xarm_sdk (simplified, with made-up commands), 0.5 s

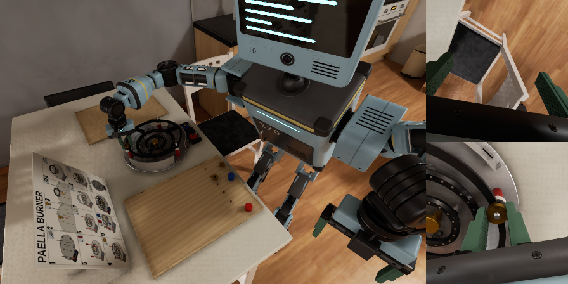R 509 -530 92, 0 1 -100, 93 -38 0, 24. L 465 336 354, 0 0 -100, 0 100 0, 110. Base. Camera 762 269 815, -51 -50 -70, -69 72 -1
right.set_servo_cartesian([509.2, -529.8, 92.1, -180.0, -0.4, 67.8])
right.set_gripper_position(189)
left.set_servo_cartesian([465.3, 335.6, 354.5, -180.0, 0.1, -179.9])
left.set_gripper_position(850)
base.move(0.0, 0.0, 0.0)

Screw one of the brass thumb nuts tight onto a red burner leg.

right.set_servo_cartesian([509.1, -530.0, 92.0, -180.0, -0.4, 67.2])
right.set_gripper_position(282)
left.set_servo_cartesian([465.3, 335.6, 353.9, -180.0, 0.0, -179.9])
base.move(0.1, -0.3, 0.0)
